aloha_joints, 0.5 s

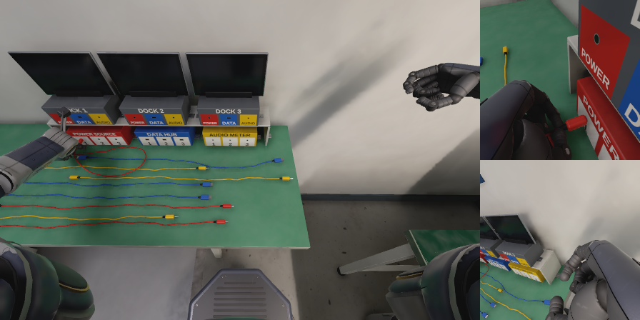R joints 77 81 -60 63 129 -90 2, 476 -381 1141, -16 81 -56, 98 19 0, 11, tips 17 29 107, 18 66 108, 6 43 74, -10 40 66, -22 39 60. L joints 62 78 -114 49 44 -39 123, 591 628 826, 51 -1 -86, -1 -100 0, 0, tips 18 -38 105, 19 -52 107, 7 -43 71, -9 -40 64, -21 -40 57. Torso joints 564. Base. Head 0 54. Camera 107 1 1416, 59 0 -81, 0 -100 0
[1.086, 1.362, -1.991, 0.861, 0.771, -0.681, 2.151, 0.00, 0.018, -0.038, 0.105, 0.019, -0.052, 0.107, 0.007, -0.043, 0.071, -0.009, -0.040, 0.064, -0.021, -0.040, 0.057, 1.338, 1.414, -1.052, 1.100, 2.247, -1.578, 0.028, 0.11, 0.017, 0.029, 0.107, 0.018, 0.066, 0.108, 0.006, 0.043, 0.074, -0.010, 0.040, 0.066, -0.022, 0.039, 0.060, 0.564, 0.000, 0.000, 0.000, 0.002, 0.942]

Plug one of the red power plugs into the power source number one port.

[1.064, 1.360, -1.976, 0.835, 0.797, -0.702, 2.145, 0.00, 0.019, -0.043, 0.103, 0.020, -0.046, 0.104, 0.007, -0.043, 0.065, -0.010, -0.040, 0.058, -0.021, -0.040, 0.053, 1.337, 1.414, -1.052, 1.098, 2.246, -1.578, 0.027, 0.12, 0.018, 0.029, 0.107, 0.018, 0.065, 0.108, 0.006, 0.043, 0.075, -0.010, 0.040, 0.066, -0.021, 0.039, 0.060, 0.565, 0.000, 0.000, 0.000, -0.001, 0.940]
